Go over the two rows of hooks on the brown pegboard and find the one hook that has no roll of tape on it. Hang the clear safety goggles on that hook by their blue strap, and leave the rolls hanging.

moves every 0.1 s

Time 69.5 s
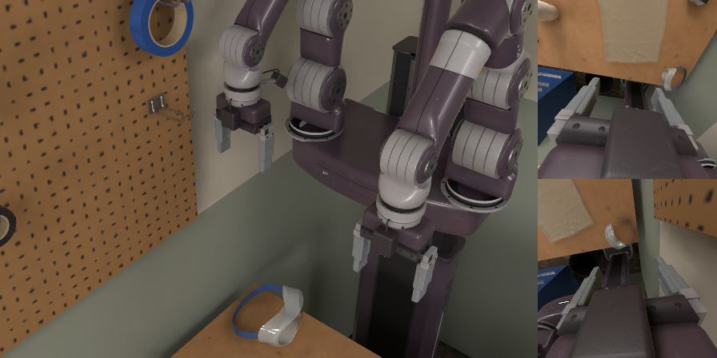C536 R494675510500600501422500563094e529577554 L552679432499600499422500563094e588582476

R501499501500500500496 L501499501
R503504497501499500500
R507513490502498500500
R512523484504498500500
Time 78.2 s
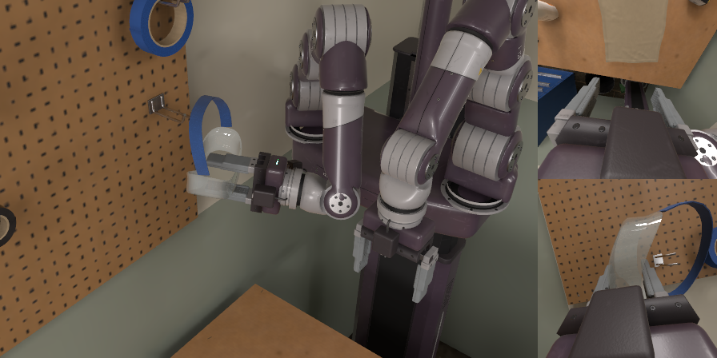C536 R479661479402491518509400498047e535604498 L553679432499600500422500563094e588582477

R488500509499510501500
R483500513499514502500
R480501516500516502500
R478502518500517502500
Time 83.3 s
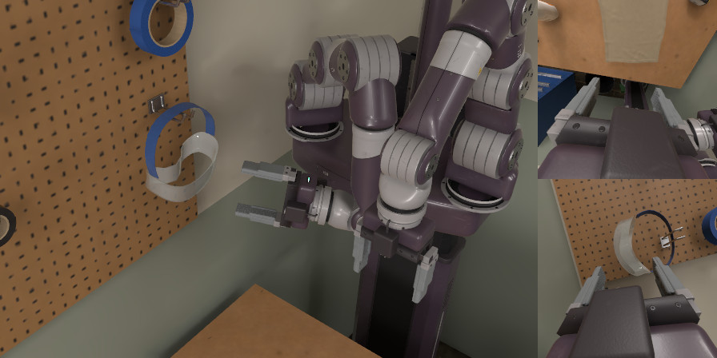C536 R492673485402486515514401500085e546614491 L553679432499600500422500563094e588582476

hold
hold
hold
hold
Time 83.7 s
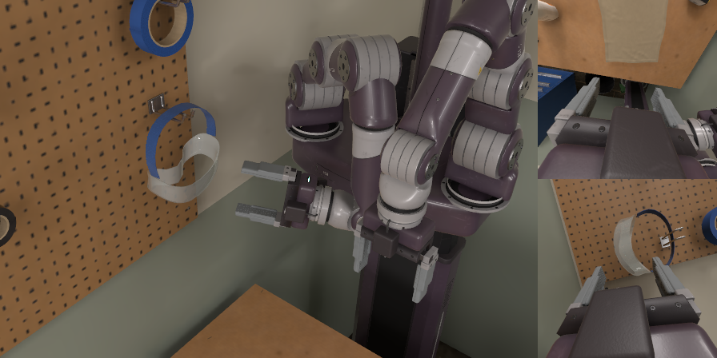C536 R492673485402486515514401500085e546614491 L553679432499600500422500563094e588582476

hold
hold
hold
hold
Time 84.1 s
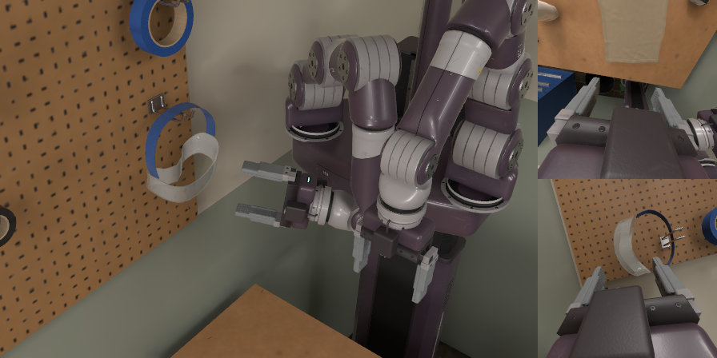C536 R492673485402486515514401500085e546614491 L553679432499600500422500563094e588582476

hold
hold
hold
hold
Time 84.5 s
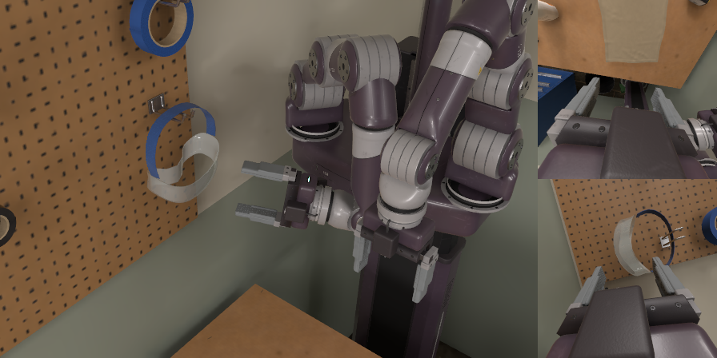C536 R492673485402486515514401500085e546614491 L553679432499600500422500563094e588582476

hold
hold
hold
hold
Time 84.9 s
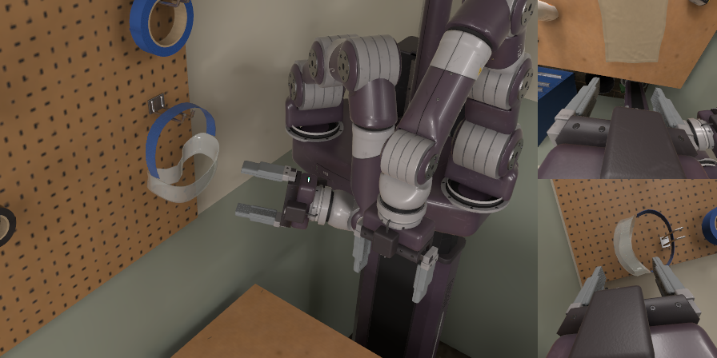C536 R492673485402486515514401500085e546614491 L553679432499600500422500563094e588582476

done
